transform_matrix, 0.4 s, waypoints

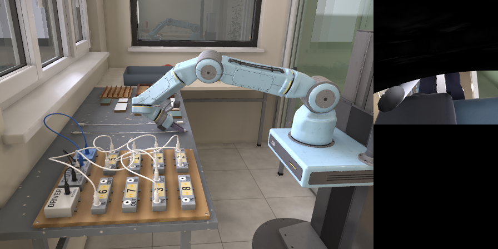R 543 -182 14, -82 1 -57, 0 -100 -1, 10. Camera 641 968 500, -10 -92 -37, -99 10 2
matrix: 0.571 -0.004 -0.821 0.543 0.005 -1.000 0.008 -0.182 -0.821 -0.009 -0.571 0.014; gripper: 0.010

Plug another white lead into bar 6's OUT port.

matrix: 0.706 0.004 -0.708 0.426 0.003 -1.000 -0.003 -0.181 -0.708 0.000 -0.706 0.122; gripper: 0.001
